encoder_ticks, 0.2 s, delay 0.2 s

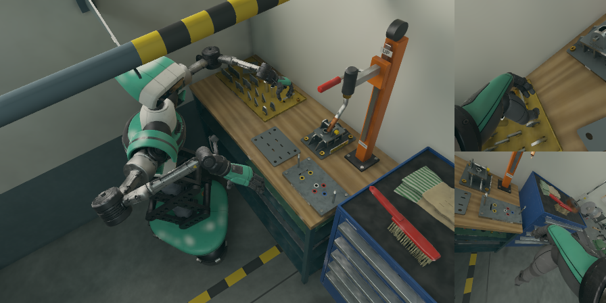R joints 53 113 -21 128 100 -64 30, 420 -355 278, 0 0 -100, 100 0 0, 96, tips 15 -12 123, 21 106 124, 4 106 125, -13 107 122, -28 104 102. L joints 96 51 -82 95 52 -84 73, 625 260 142, -1 0 -100, -88 -48 1, 32, tips 15 -22 124, 24 -69 125, 6 -70 125, -10 -40 66, -21 -39 59. Torso joints 193. Base. Camera 503 -985 1217, -12 64 -76, 99 1 -15
2648,3335,1804,3503,3182,1323,2393,96,15,-12,123,21,106,124,4,106,125,-13,107,122,-28,104,102,3142,2623,1115,3126,2645,1095,2880,32,15,-22,124,24,-69,125,6,-70,125,-10,-40,66,-21,-39,59,193,0,0,2048

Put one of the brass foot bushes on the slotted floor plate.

2647,3334,1804,3503,3181,1323,2393,96,15,-12,123,21,106,124,4,106,125,-13,107,122,-28,104,102,3114,2573,1083,2912,2616,1178,2889,31,15,-24,124,23,-71,125,6,-71,125,-9,-40,66,-21,-39,60,193,0,0,2048
